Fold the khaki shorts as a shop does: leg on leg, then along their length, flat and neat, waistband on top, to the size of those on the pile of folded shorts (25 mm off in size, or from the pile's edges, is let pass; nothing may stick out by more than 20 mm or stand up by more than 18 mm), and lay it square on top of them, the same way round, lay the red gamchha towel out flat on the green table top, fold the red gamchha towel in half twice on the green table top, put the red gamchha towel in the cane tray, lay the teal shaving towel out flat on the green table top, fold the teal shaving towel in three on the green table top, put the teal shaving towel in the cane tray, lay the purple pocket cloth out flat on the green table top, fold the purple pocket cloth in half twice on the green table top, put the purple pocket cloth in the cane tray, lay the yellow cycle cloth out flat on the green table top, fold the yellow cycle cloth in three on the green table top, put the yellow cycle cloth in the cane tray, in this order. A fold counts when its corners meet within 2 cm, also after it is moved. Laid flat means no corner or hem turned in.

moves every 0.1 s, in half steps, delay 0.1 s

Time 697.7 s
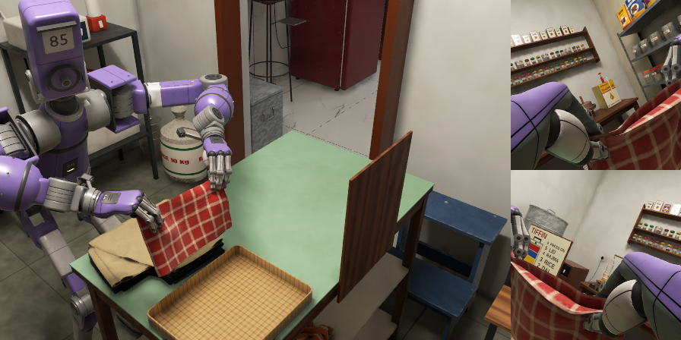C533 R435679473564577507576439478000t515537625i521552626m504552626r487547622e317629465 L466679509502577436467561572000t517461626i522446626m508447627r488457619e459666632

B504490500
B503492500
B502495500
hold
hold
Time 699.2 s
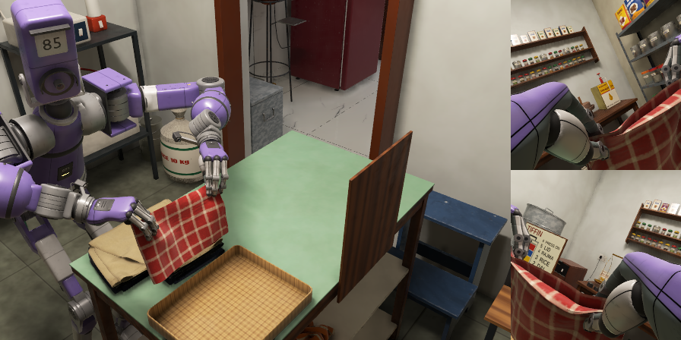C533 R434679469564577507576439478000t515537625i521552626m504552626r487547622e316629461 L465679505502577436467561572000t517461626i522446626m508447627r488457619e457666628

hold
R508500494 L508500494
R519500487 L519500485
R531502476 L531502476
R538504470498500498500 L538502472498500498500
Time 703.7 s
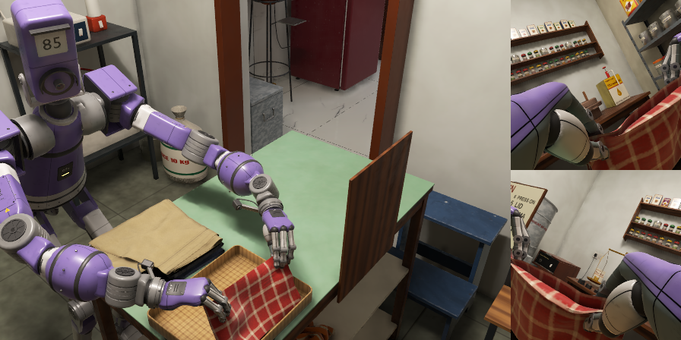C533 R474711436568573503572434481000t515537625i521552626m504552626r487547622e357686468 L506711472506573432471567569000t517461626i522446626m508447627r488457619e451690579

R485522515 L485524515504500504500e508506530
R483522515502500504500 L483522515e508504532
R483520513502500504500 L483520515502500504500
R485516513 L485518513502500504500
R488514509502500502500 L490512509
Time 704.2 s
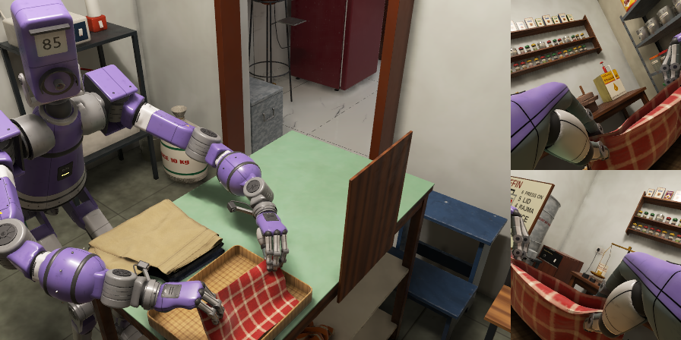C533 R470716440566575504574436479000t515537625i521552626m504552626r487547622e351687465 L502716476504575434469564570000t517461626i522446626m508447627r488457619e453691586

R494508506 L494506504
hold
hold
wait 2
R496504502502500502500 L496504502502500502500
R492508506 L492508506
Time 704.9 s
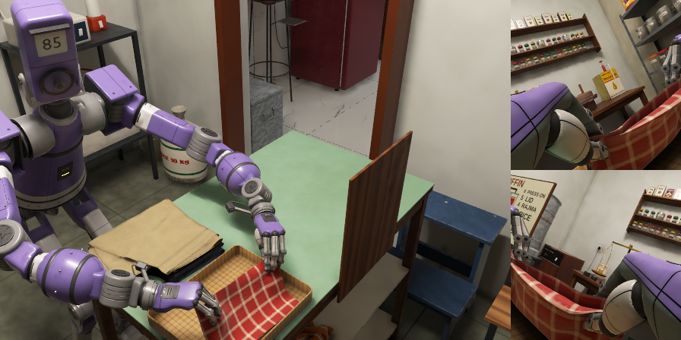C533 R469717441566575505574437479000t515537625i521552626m504552626r487547622e350687465 L501717477504575434469564571000t517461626i522446626m508447627r488457619e453692587

R488514509502500502500 L489514511502500502500
R485518513504500504500 L485520513504500504500
R483522515 L483520513504500504500
R483520513502500504500 L485520515504500504500
R483520515504500504500 L483522515502502504500
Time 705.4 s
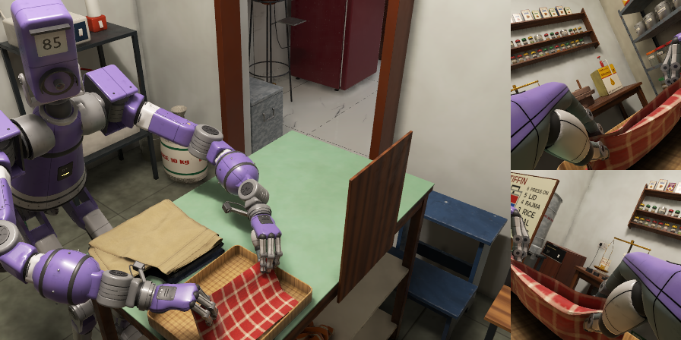C533 R466722444564577507576439477000t515537625i521552626m504552626r487547622e346686463 L497721480502577436467561572000t517461626i522446626m508447627r488457619e454692592

R483518515504498506500 L483520515502500504500
R483520515504498506500 L481520515504500506500
R483520515504500506500 L483518515504500506500
R481520515504500506500 L483518515504502506500
R481518515504500506500 L481520515506502506500
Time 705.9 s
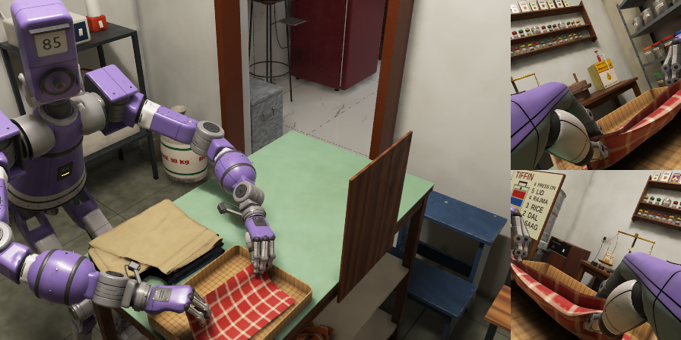C533 R461727448560579510579443475000t515537625i521552626m504552626r487547622e343683461 L493727483499579439465557574000t517461626i522446626m508447627r488457619e455692598

R481518515504500506500 L483518517506500506500
R483518515504500506500 L483516515504500506500
R487514513504500504500 L485514513504500506500
R490510509504500504500 L488510509
R494504504 L494504504
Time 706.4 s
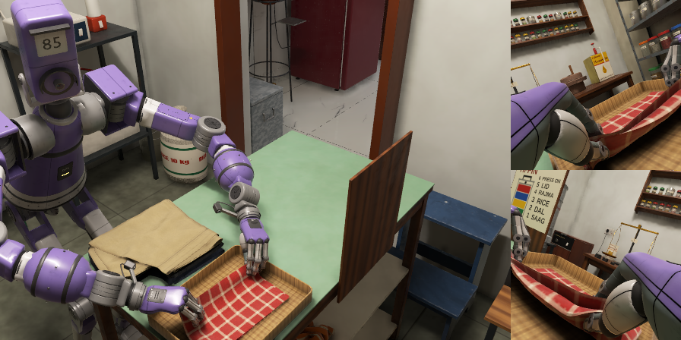C533 R457731451557581513581448473000t515537625i521552626m504552626r487547622e341680459 L488731487495581442462552577000t517461626i522446626m508447627r488457619e456689601

hold
hold
hold
Rt504536483i498479491m501490495r500501500 Lt503465483i498520491m497513493r500498501
Rt502518492i500494496m500501497r500508500 Lt500483492i499506496m497503496r499488502
Rt500496498i500511500m500512500r499521502 Lt499505498i500489500m497490498r498477504
